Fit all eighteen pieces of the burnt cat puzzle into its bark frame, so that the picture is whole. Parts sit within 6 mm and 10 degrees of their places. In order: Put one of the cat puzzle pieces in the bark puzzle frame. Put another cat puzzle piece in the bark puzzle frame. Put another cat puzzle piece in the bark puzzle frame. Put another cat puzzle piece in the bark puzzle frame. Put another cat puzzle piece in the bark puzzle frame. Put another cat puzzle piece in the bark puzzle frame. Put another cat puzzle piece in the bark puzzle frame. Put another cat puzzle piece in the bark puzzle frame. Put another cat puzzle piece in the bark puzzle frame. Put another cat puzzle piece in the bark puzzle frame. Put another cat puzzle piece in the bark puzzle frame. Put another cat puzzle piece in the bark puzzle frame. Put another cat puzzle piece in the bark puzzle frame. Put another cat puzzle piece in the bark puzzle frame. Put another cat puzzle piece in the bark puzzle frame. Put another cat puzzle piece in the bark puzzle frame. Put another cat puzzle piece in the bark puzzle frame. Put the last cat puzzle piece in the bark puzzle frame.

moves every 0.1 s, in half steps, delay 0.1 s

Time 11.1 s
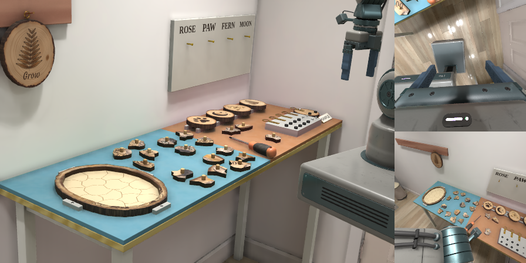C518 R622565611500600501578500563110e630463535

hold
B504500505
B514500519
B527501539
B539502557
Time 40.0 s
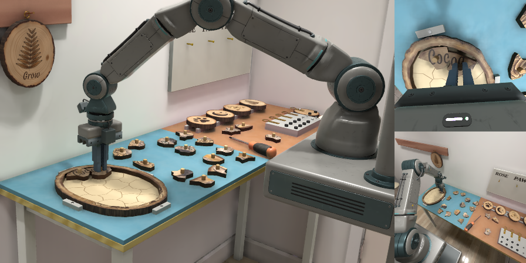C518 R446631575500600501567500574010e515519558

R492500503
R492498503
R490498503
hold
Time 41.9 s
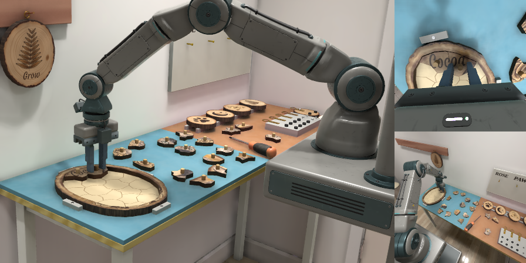C518 R444631576500600501567500574029e514522559

R512462503
R529456508500498500500
R560464514
R586478519
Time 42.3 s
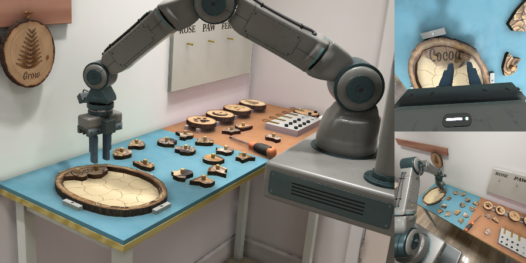C518 R448623577499600501567500574029e516516559

R605490524
R612496526
R616498528
R618498526502498499500
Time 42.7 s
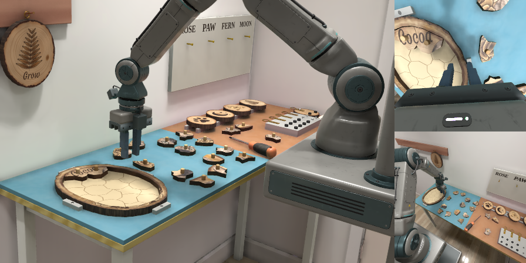C518 R469622582499600501567500574029e525502561

R618498526
R618500526
R616500528
R616500528
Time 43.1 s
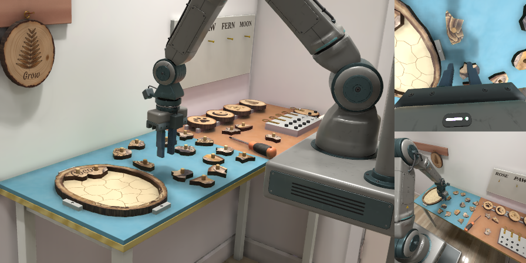C518 R493622587499600501566500575029e535491565

R615502526
R614508525499498498500
R603520523
R587532520
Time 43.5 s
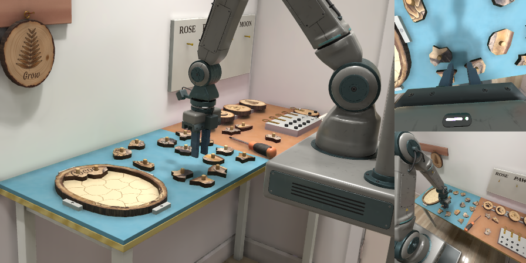C518 R516623592499600501565500576029e545484572

R560542511500500500500
R536544507
R515536503
R504524502
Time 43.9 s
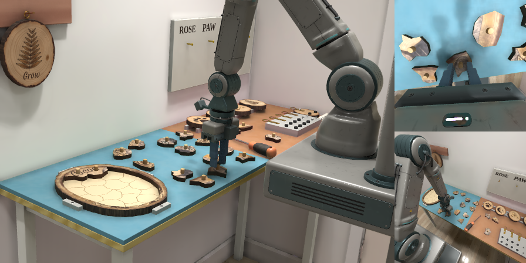C518 R527631594499600501565500576029e545487581

R500512500
hold
hold
R500500500500500500472
hold
